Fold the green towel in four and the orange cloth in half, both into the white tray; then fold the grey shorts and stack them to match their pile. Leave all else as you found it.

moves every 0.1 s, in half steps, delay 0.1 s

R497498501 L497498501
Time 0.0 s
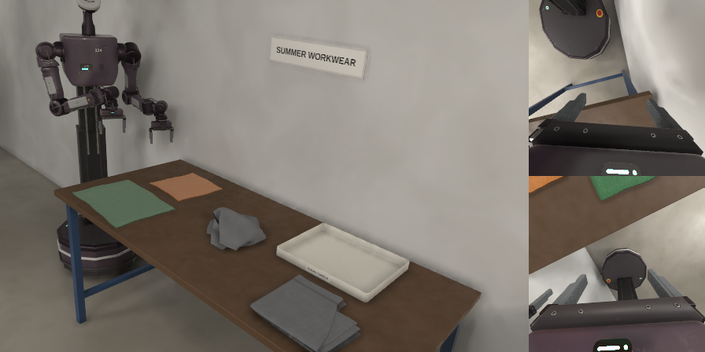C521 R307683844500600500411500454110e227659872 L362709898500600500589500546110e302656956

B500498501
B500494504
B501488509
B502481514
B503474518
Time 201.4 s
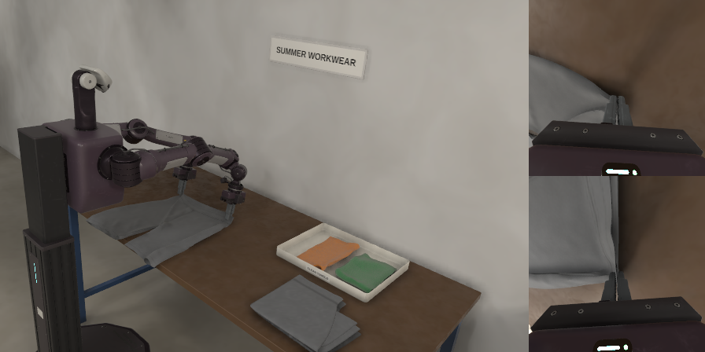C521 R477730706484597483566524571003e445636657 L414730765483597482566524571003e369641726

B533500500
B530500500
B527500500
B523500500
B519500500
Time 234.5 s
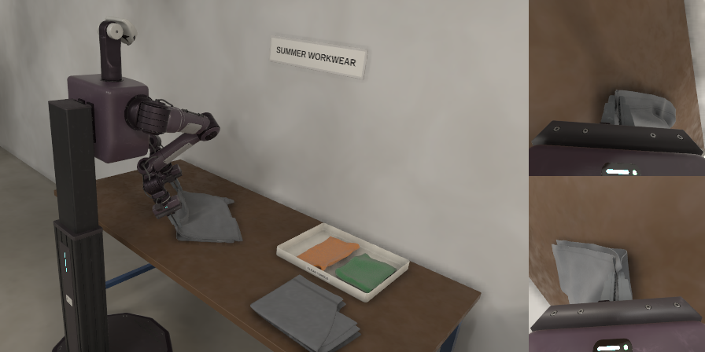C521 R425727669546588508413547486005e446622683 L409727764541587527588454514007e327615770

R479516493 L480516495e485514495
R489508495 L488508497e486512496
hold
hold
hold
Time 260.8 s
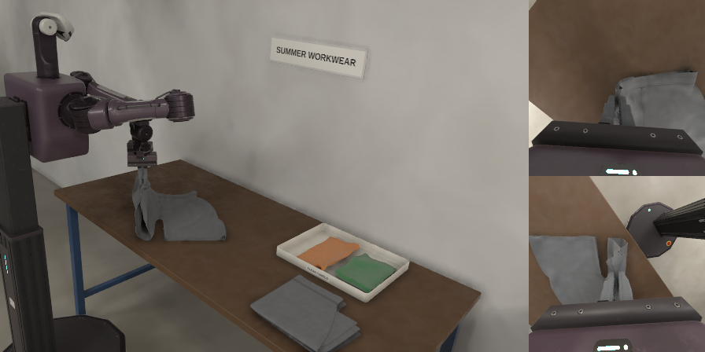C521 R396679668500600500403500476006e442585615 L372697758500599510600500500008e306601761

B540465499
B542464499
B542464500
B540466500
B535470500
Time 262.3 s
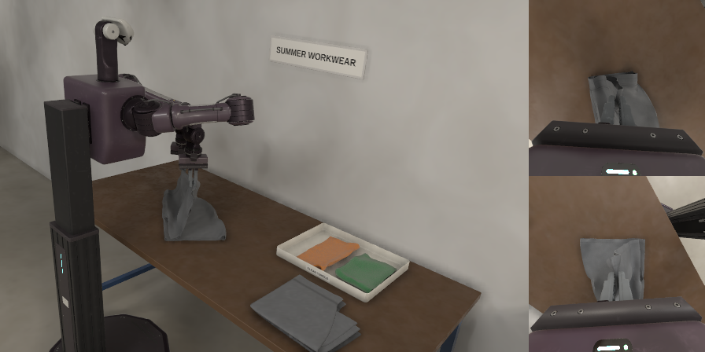C521 R440679673500600500403500476006e484585620 L416697763500599510600500499008e348601766

hold
hold
hold
hold
hold
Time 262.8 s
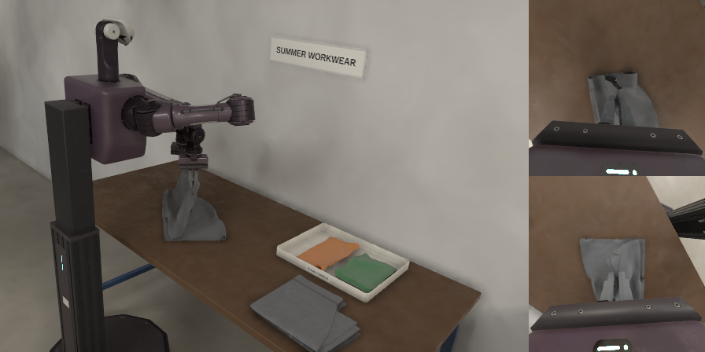C521 R440679672500600500403500476006e484585620 L416697763500599510600500499008e348601766

hold
hold
hold
hold
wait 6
R503506497499500502500 L501504498
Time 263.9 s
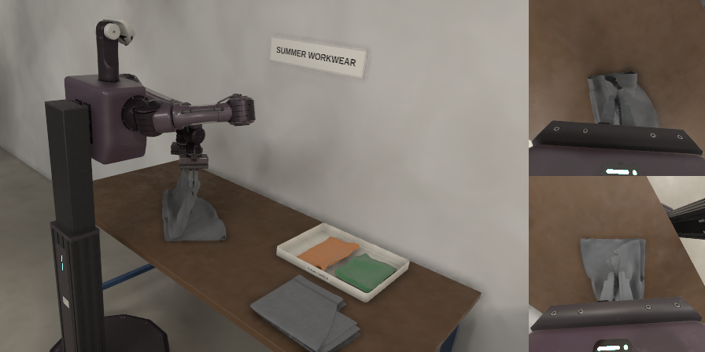C521 R440679673500600500403500476006e484585620 L416697763500599510600500499008e348601766

R512514499498500504500 L504510500499498502500
R520522500499502506500 L509516500
R525528498499502506500 L513518500501498503500
R528532497498502508500 L513522500502498505500
R527534499498502508500 L511524501500496504500
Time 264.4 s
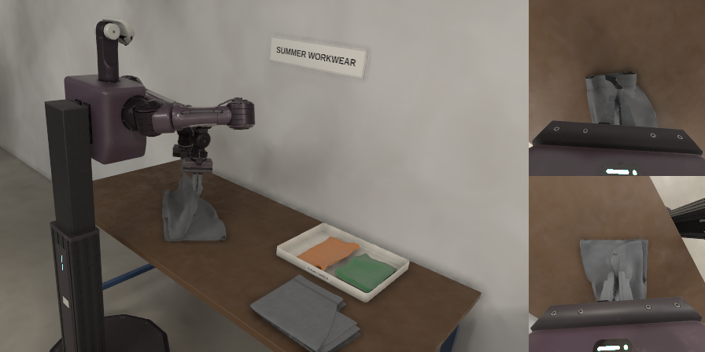C521 R445685673495600499403495477006e485590615 L418701763497599510600503501008e354603764

R529534500498500508500 L511524501500496504500
R527536499498500508500 L513522501500496504500
R527536499498502508500 L511524501
R527536499498502510500 L511524501501498503500
R527534499498502510500 L511522501500496504500
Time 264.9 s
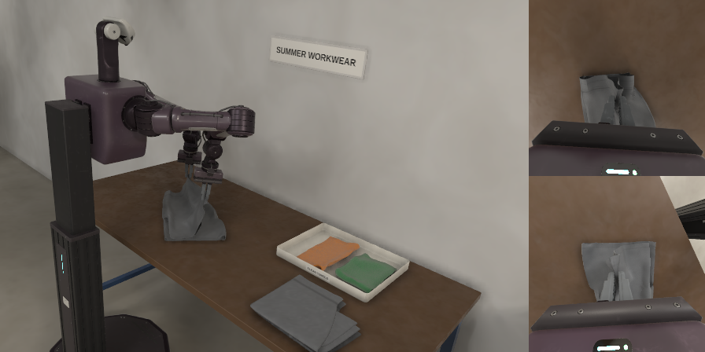C521 R453696673486599497403486479006e485594613 L422708764493599510600507504008e362608760

R527534499498502508500 L511522501500496504500
R527536499500502509500 L510522502500498504500
R527536499499502511500 L509522500500498504500
R525536498498502510500 L507522499500496504500
R524536500498502510500e501510527 L508520502500496504500
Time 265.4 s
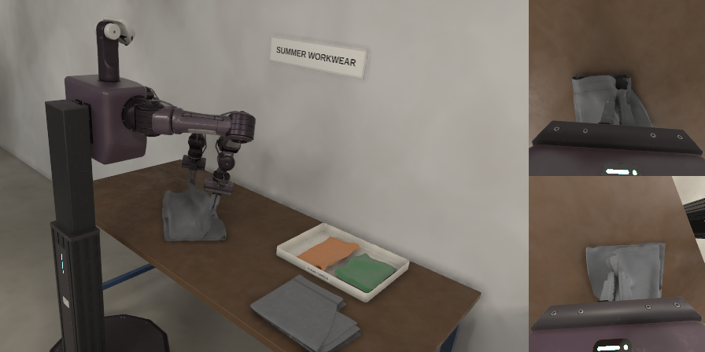C521 R462706673476597495405476481006e485599614 L426715764487599510599512507008e370612754

R526536501498502510500 L508520502500498504500
R526536501498502510490 L507520499500498504500
R522536499498502510500 L506522501500496504500
R521538498500502509500 L504524500
R521540498500502509500 L504522500499498502500
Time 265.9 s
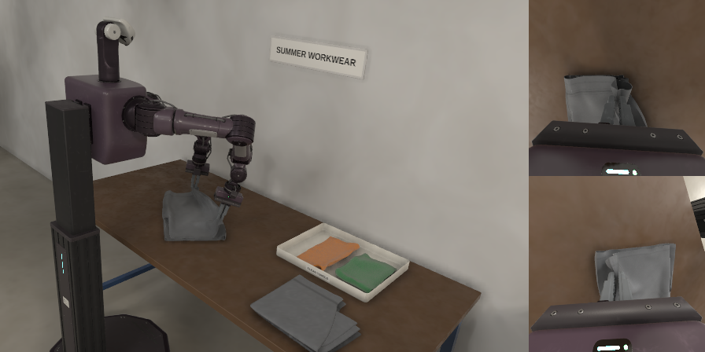C521 R468716673468594494407467483005e485602619 L429721765483598509598516510008e377617747

R518540499498502508500 L503522499499498502500
R515538500498502508500 L503522499501498503500
R513534500499502506500 L501522498
R512528499498502504500 L499516497500498500500
R505520498498502504500 L496508498
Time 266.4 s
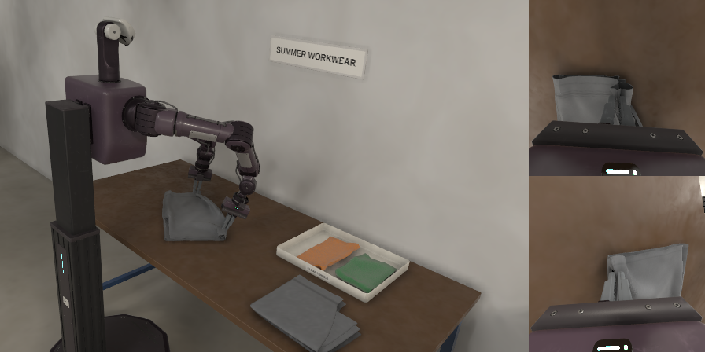C521 R474727673460591494410459485004e484610626 L431728765480598508598519511008e384623736

R500508500 L495502497500500500495
hold
hold
hold
hold
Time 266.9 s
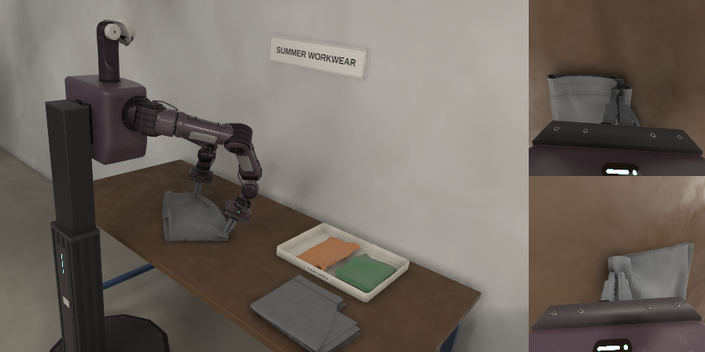C521 R475730673458591493410458486004e483612628 L432729765480598508597519512004e387626729

hold
hold
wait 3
R494486499 L485492495
R487474499 L485482495
R481462498 L484468497
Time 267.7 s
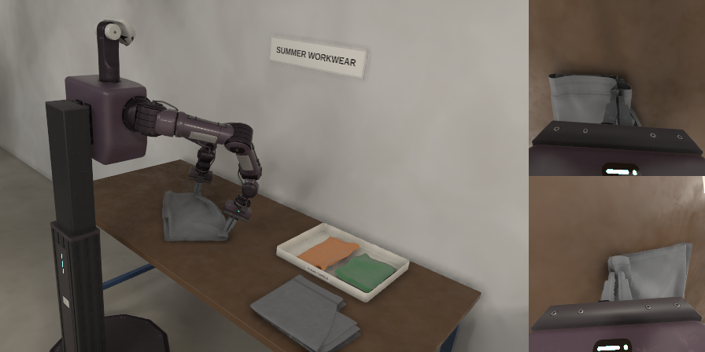C521 R475728673458591493410458486004e483611627 L431729765480598509597519512003e386625732

R479454497 L480462495499502497500
R475446497500498500500 L476458495
R470444497 L475460493499502497500
R468444494 L475460493501502498500
R468444494 L474462495501502498500e473470529
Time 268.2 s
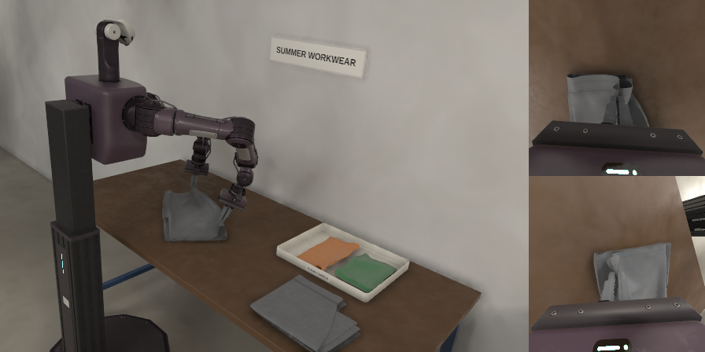C521 R468714672459591493410458485004e485603618 L426717764483598509598516511003e373615751

R465446495 L474462495499502497500
R462448496499498502500 L474464495499502497500e473470525
R460450495 L469466495e472464522
R459450494 L467466496501502498500e475468521
R457452493 L468466494499502497500e468470521
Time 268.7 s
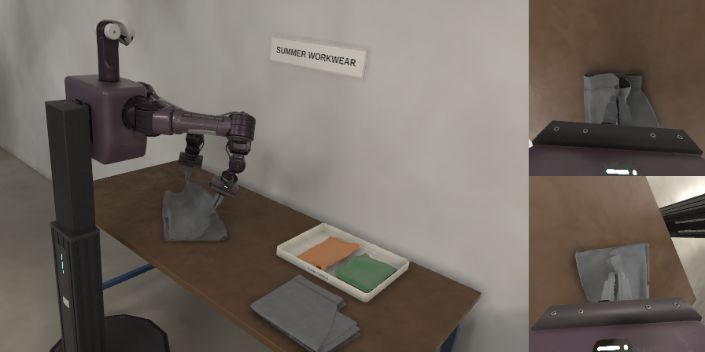C521 R459701671459591493411458484004e485598613 L420709763485598509599514509003e366607758

R454454494 L466466493500500496500e471464520
R452456493500498500500 L465466495
R451458491 L463468494499500497500
R451460493 L461470493500500496500
R449462492 L459472494e460474515
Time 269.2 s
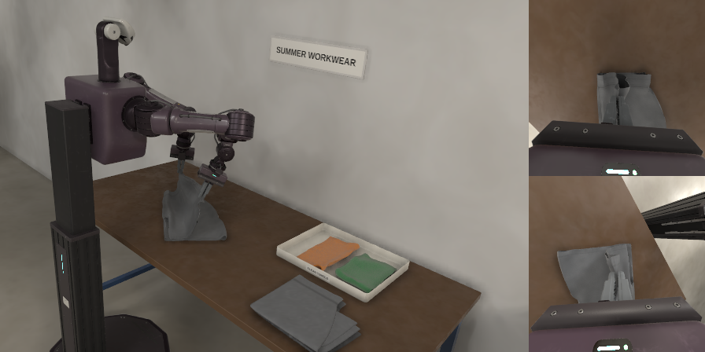C521 R447689669459591493411458483004e484595607 L411700761488599509599511509003e355599764

R447466491499498502500e498486504 L459476494500500496500e469466510
R445468490 L458480491
R442472491 L456486491500500496500
R441476490 L453494492
R439480489500498500500 L453498492500500496500
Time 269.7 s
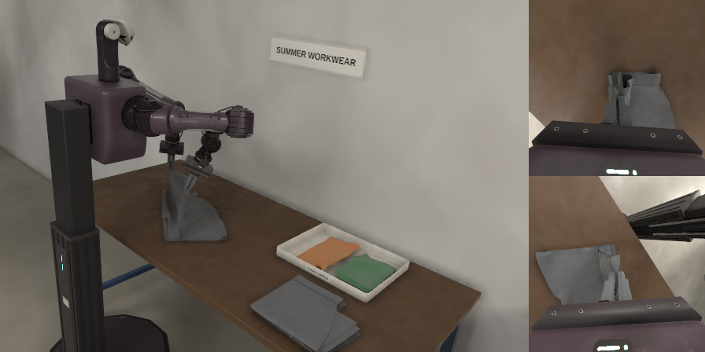C521 R431680666459591492411458483004e484592606 L398695759492599510599507509003e340592768

R439484489 L453498492500500496500
R439486489 L451500491501500494500
R440486488 L451502491
R441488488499498502500 L453502492502500496500
R448492489 L459504492500500496500
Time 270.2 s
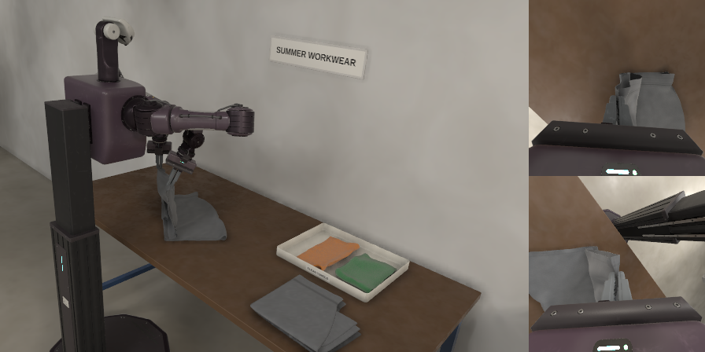C521 R416676664459591491411458482004e485592610 L387695757496599510600503509003e328593769

R459496490 L468504492500500496500
R468498492 L475504493
R483498494e502494510
L496498498
hold
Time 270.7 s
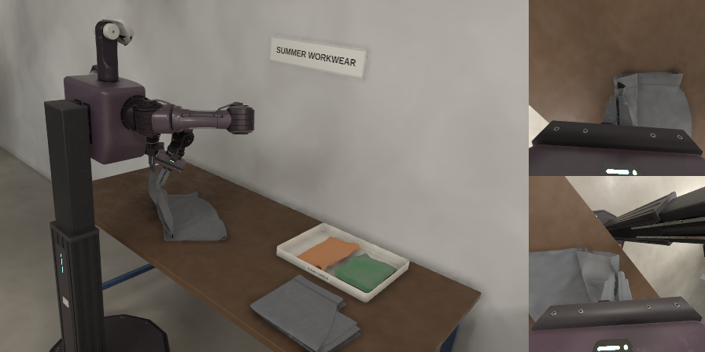C521 R407676662459591491411458481004e485592617 L380696756499599510600500509003e319594769

hold
hold
hold
L499500497
R499500497 L501500498
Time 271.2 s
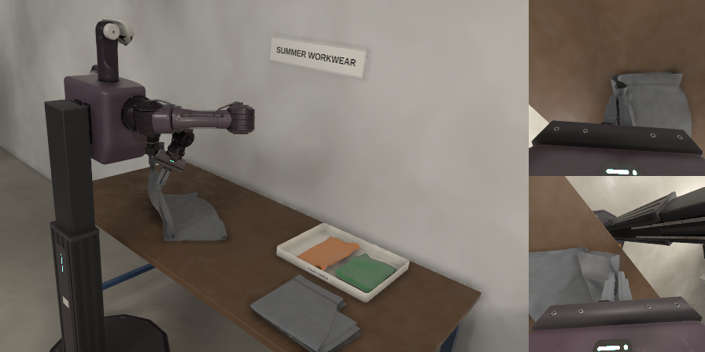C521 R408676662459591491411458482004e485592617 L380696756499599510600501509003e319594769

hold
L501498498
hold
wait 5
R495494497501500503500
R488490497499500506500
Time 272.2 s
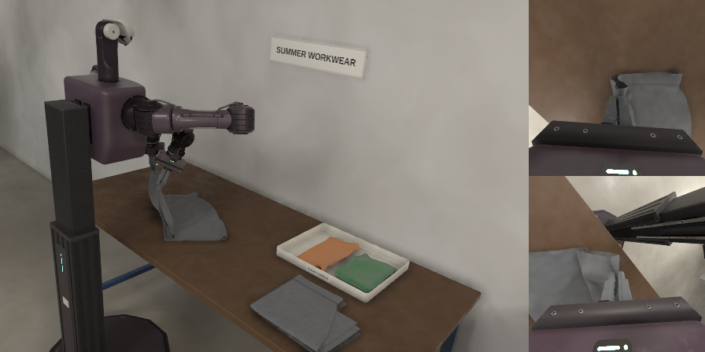C521 R408676662458591491411457482004e485592617 L380696756499599510600501509003e319594769

R483486494498500510500e499512493 L498498499501500498500
R481484493499500513500e501518483
R484484492498500514500e500514480
R487486494497500516500
R489488495497500516500
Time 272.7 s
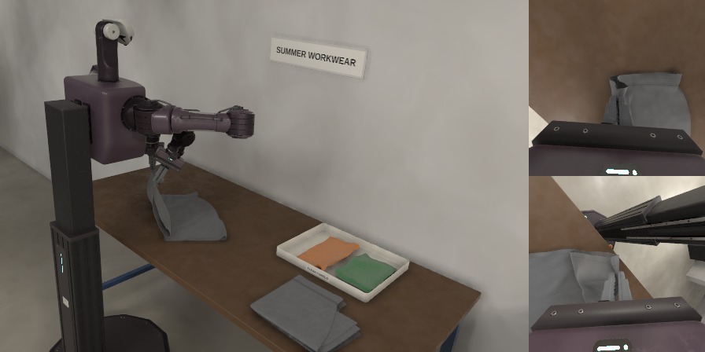C521 R404672661449585489416448482004e485595613 L380696756499599510600500509003e318594769

R493490497497500516500 L501498498500502500500
R498494499499500513500 L503498499
R507498499498500508500 L506498501
R522504501499500502500 L517498501501500503500
R537508506502498496500 L525498503
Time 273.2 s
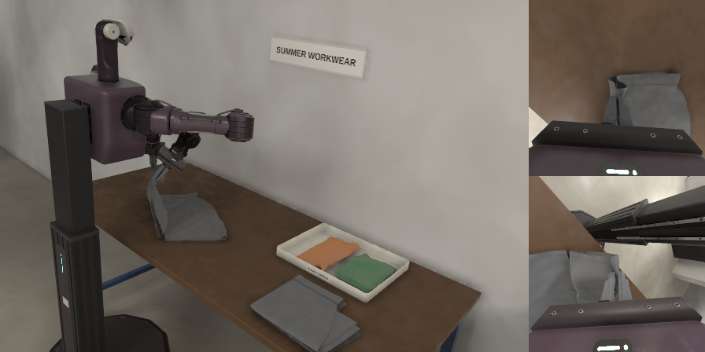C521 R404671661440579488423439484004e485596609 L382696756499599510600500508003e319594769

R545510508503498495500 L530498503
R543510507500500496500 L530498503499500502500
R541510506501500494500 L529498504
R541510506503500495500 L527498504501500503500
R543512507503502495500 L525500503501500503500
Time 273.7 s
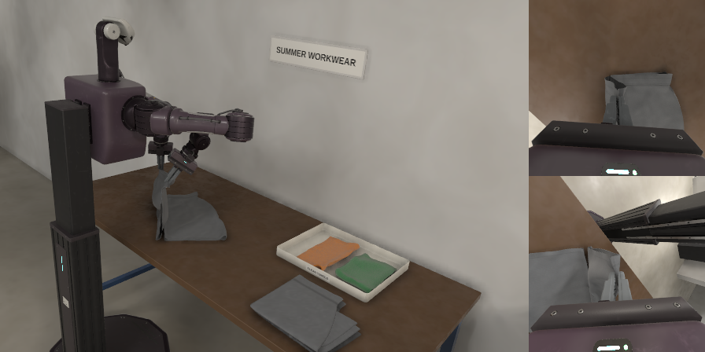C521 R417674664444582488420443482004e484595606 L391696758496599510600503508003e331594769

R543512507501502494500 L523502502
R541514506501500494500 L523504502499500502500
R541516506501500494500 L523504502
R541516506501502494500 L522506504499500502500
R540516505501502494500 L522506504501500503500
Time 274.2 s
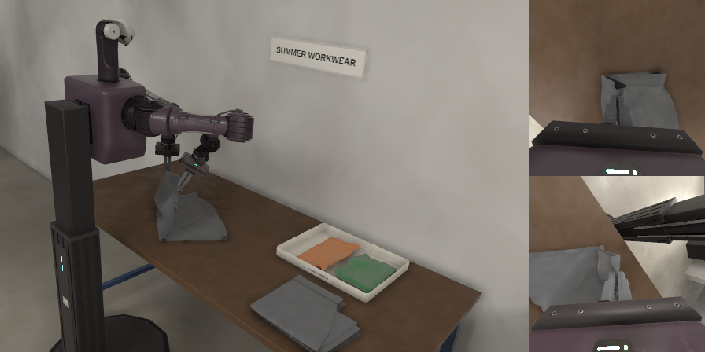C521 R428678666448585489417447483004e484595605 L397697759494599510600505508003e337594768

R538518504503502495500e498494504 L523508502
R537520506 L525510503501500503500
R539522507502500496500 L524512505
R537524506500500496500 L525512503499500502500
R535524505500502496500 L525516503498500504500
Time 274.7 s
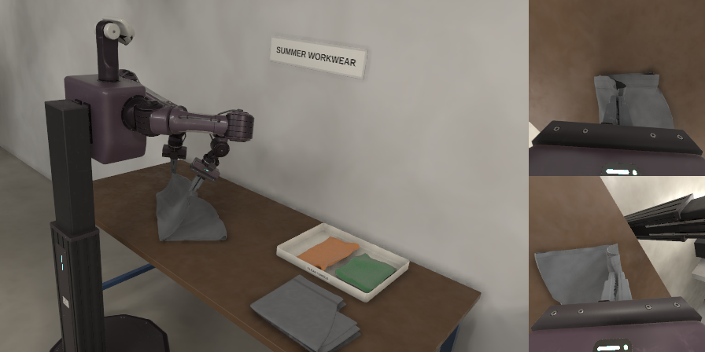C521 R441685668452587491414451483004e484595606 L405701760491599510599508509003e348597766

R533526504 L522518504
R529526504501502498500 L521518503501500503500
R524524505 L521516503501500503500
R521518503501500498500 L514514502
R514512502 L510510502
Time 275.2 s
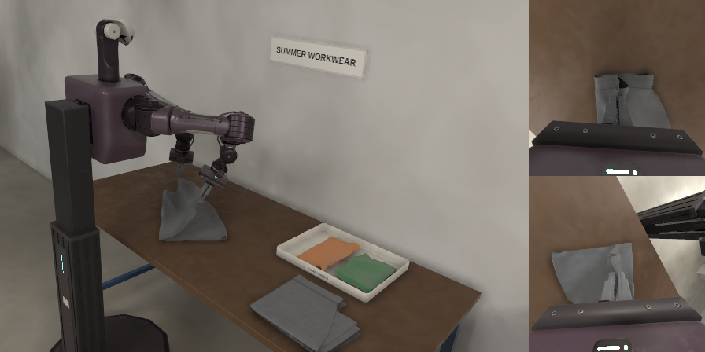C521 R449691669453588492414452484004e484597607 L411706761488599510599511509003e356600764

R504506500501500498500 L504504500500500500500
L498500499
hold
hold
hold
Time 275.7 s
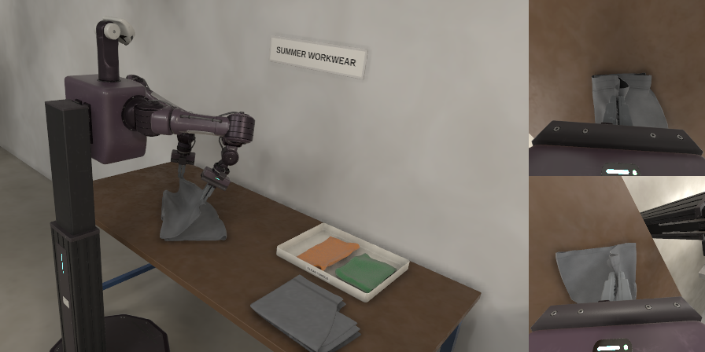C521 R450693669454588492413453484004e484597608 L413707761488599510599511509003e357601763

hold
R497498501
L496498500
R497498501
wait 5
R503504499 L502504501499500502500
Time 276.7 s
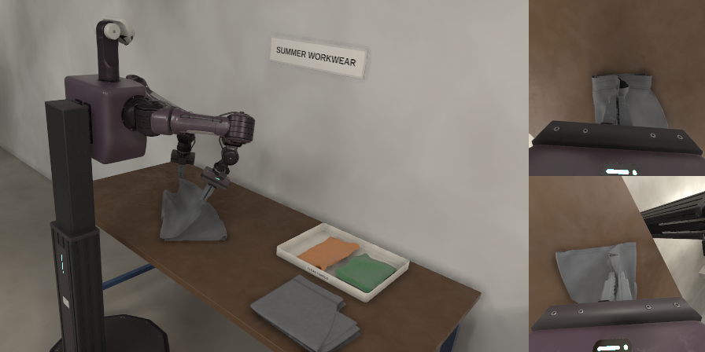C521 R450693670454588492413453484004e484597608 L412707762488599510599511509003e357601763

R509510500 L508508502
R514518502 L514512502
R519524502499502502500 L518514504
R522528501 L520518505
R523530502 L521520503
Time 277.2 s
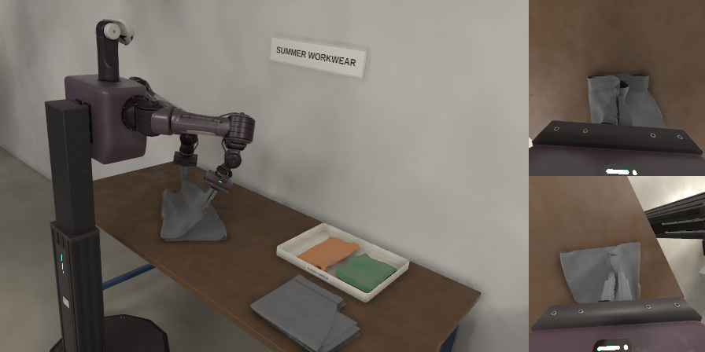C521 R454697670453588492413452485004e485599611 L416710763487599509599512509003e363604760

R522530504499500502500 L521518503501498503500
R522530504 L520518505
R523532502 L519520502
R522532501500500500500 L519520502500500500500
R519532502499500502500 L518518504
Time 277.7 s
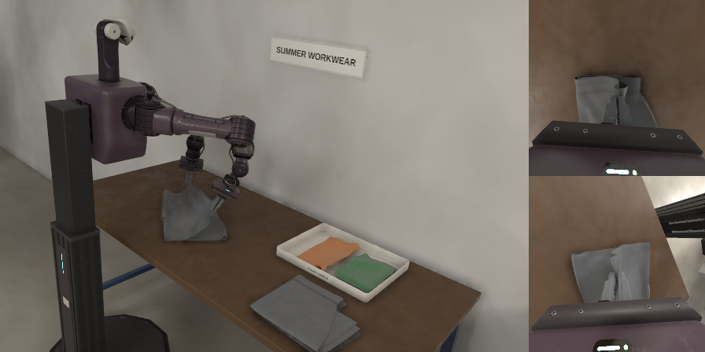C521 R461706671452587492414451485004e485602615 L422715763485598509599514510003e369608755

R519534502 L516518503500498500500
R519534502 L516518503
R519534502501502503500 L514520502499500502500
R519534502501502503500 L514518502
R519534502 L515518500500498500500
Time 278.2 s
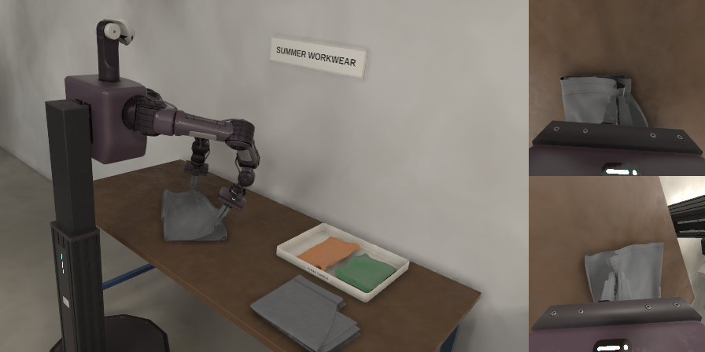C521 R467716672450586491415449486004e484607621 L428721765484598509598515510003e376613749

R515534500499502502500 L513520501502498501500
R515534500 L511520501
R514534502 L511516501499500502500
R513530501500500500500 L506514501
R509524500 L503510497500498500500e524528449
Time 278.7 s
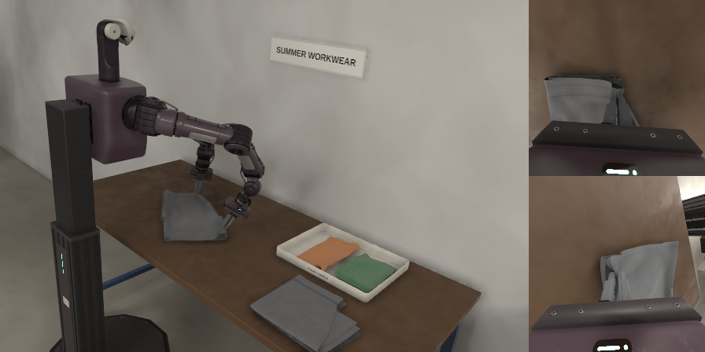C521 R473727672448585492416448487004e482614630 L433727765483598508598516511003e386622734

R506516501 L501506498e517522459
R500506500500502500500 L496500498e511516472
Le504508486
R496498498500500500500 L491496496
hold
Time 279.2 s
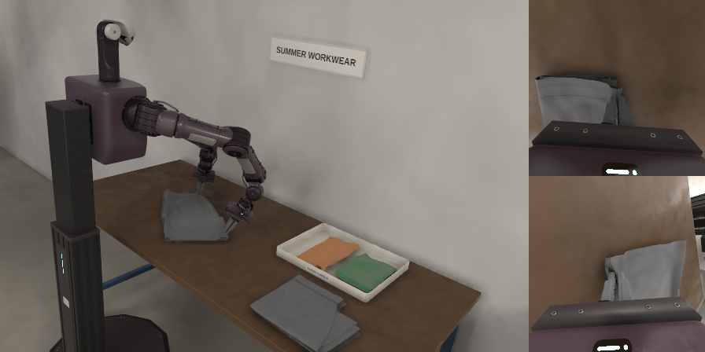C521 R474730672448585492416448487004e481616631 L435729766483598508598516512003e388625729

hold
hold
hold
R497498501500500500522 L490496498500500500523
hold
L491496496
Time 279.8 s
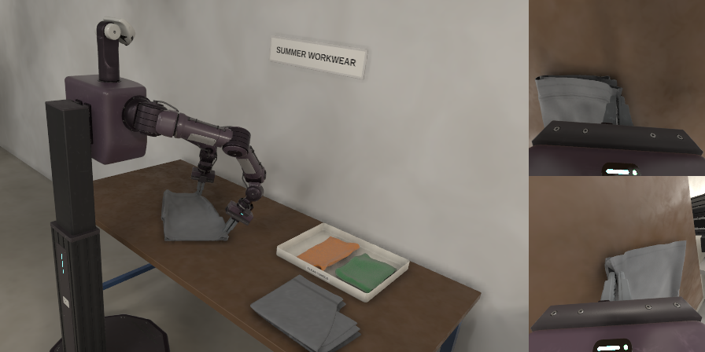C521 R474730672448585492416447487007e481616631 L435729766482598508598516512003e388625728

hold
R496496498
hold
hold
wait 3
R506492501500500500497 L495490497500500496500
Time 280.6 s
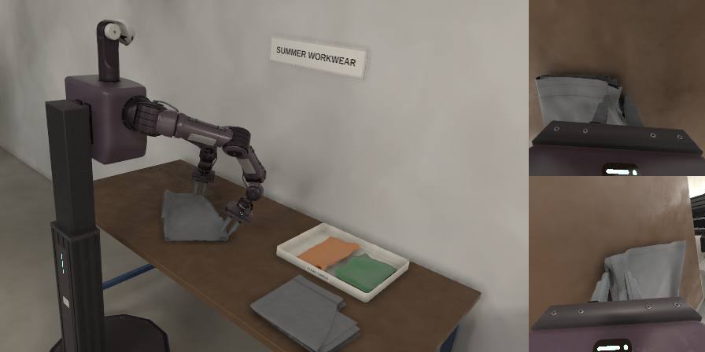C521 R474730672448585492416447487026e481616631 L435729766482598508598517512026e388625728

R522480504499500502497 L505474498499498488500
R529470509499502497510 L511460501498496486503
R524464511502504492505 L510458498499496488500
R516462508501508487507 L505462494498498490504
R512460503502510486500 L504464491499498493500
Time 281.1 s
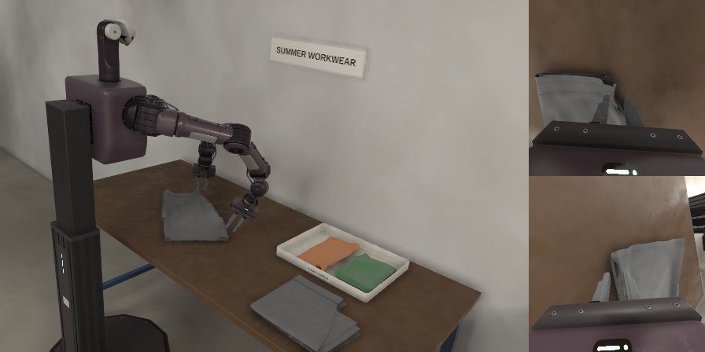C521 R481723675451587494414450489023e483611629 L438722766491599507599507514026e380615744

R507468503501508489500e507476485 L501472494
R501484503 L497486497498498499500
hold
hold
hold
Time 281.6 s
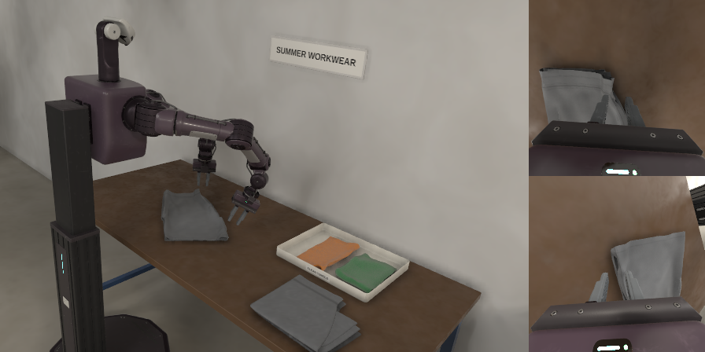C521 R483718675456590496411456493030e484607626 L439717765494600506599505516030e379613746

hold
hold
hold
hold
hold
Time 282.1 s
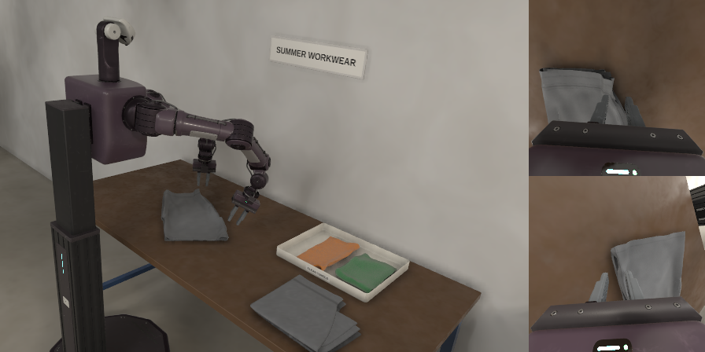C521 R482719675456590496411456493030e484607626 L439717765494600506599505516030e379613746

hold
L495500497
L493498497
L493498497
R498498499501500498500
hold
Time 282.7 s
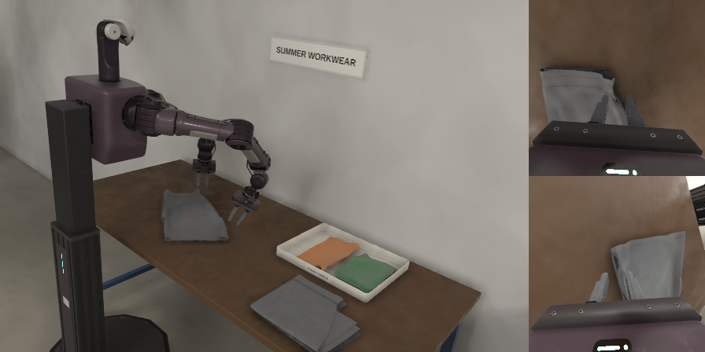C521 R482719675456590496411456493030e484607626 L439717765494600506599505516030e378613747

hold
R494492504499504497503 L493494492501494498503
R492488507498512495509 L490490484499488497510
R488484512499518493500 L486486478499482497500
R486482516497522492516 L484484473499476497515
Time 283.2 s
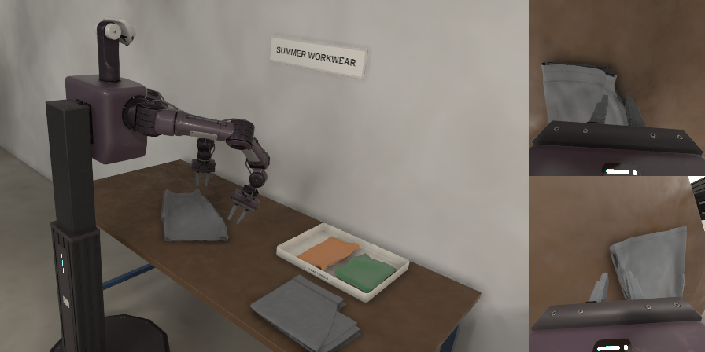C521 R482717676458591498409458499030e484607624 L438716762494600505598504522038e377612748

R487480518498526490500 L484484468499472497500
R485482522499526488510 L484484464497470497507
R484484521497528488500 L482486463497470497500
R483486523496528489506 L482488463497470497506
R483488523498528490500 L480490462497470497500
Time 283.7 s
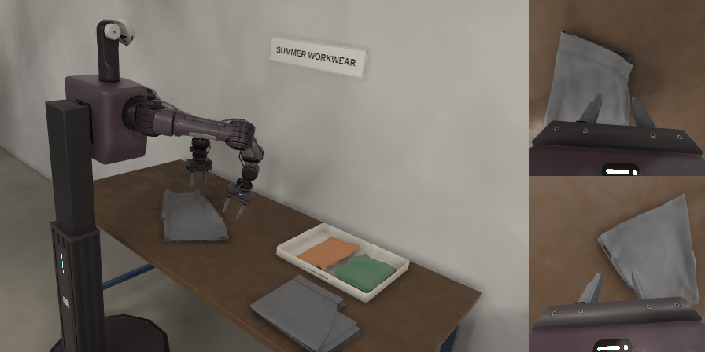C521 R478712683469595505408469525059e485605617 L434712752497600502587502550059e369612755

R483488523499528488506 L480492462499470497506
R484490521497528488500 L483494461499468497500
R484494521496528489505 L481494460497468497505
R483496523496528489500 L479496459497470497500
R481496522497528488505 L480498462499470497505
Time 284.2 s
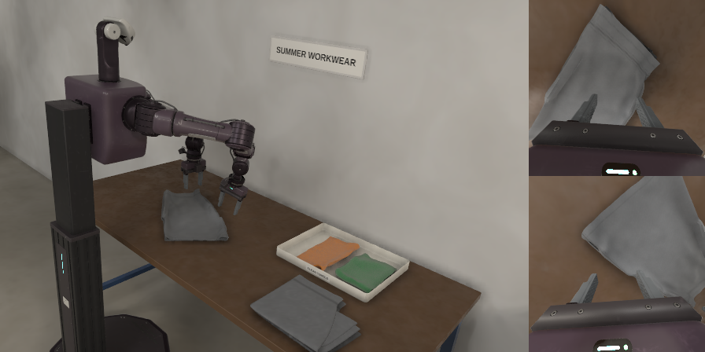C521 R474711689482598509416479550070e484606617 L429711741499600500568500573070e363615758

R479498521495526491500 L481500460499470497500e493510501
R478500523495526496504 L480500458499470497505e497502501
R478502523495528496500 L479502459500470500500e500500500
R478504523495528496505 L478504457500470500504e503504497
R478506523495526496500 L476508456500470500500e502510496
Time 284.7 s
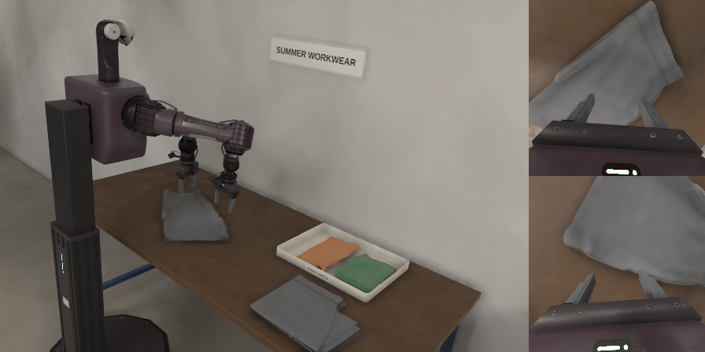C521 R470711695489599509429486569084e484608622 L425711731501600500547499589084e361616758

R477508522495526496504 L476510456498468499505e500514496
R474512523495526496500 L476512456498468499500e503512495
R476514524495526497504 L476514456500470500504e510504493
R476516524493528497500 L477516454500470500500e510510492
R476516524494528495504 L477518454500470500503e504520491
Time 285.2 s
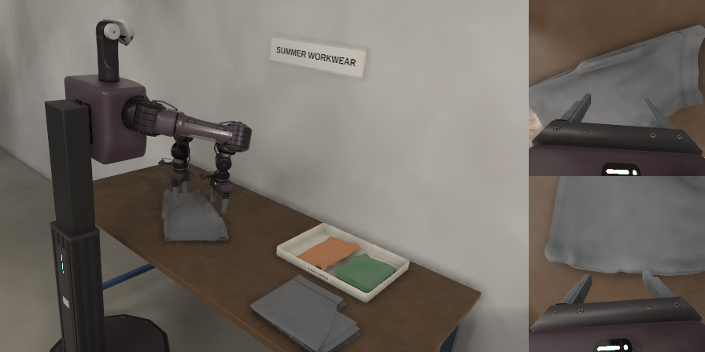C521 R464715702494600506449492586092e482612631 L419715719501600501518499598093e362619757

R473518525495526496500 L474520452497470501500
R473520525495526496503 L475522453498470499503
R474522523495524496500 L476522456500470500500
R477520522497522497500 L477520459500474500500
R482516516496518498500 L483516466500480500500
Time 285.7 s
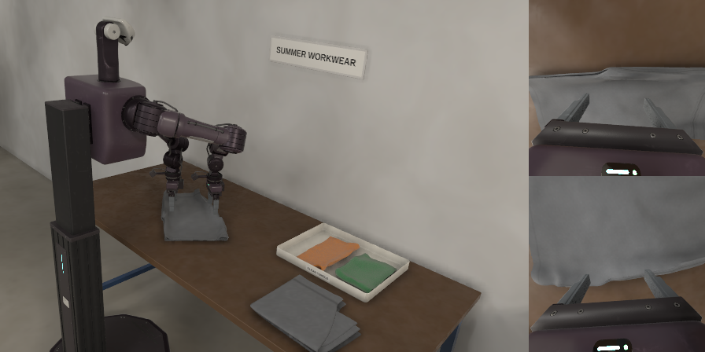C521 R457721709499600501474498596099e477619645 L412721706501600500487500599099e362627753

R486512511496514498500 L487512476500484500500
R490506507 L491506487
hold
R498498499
hold
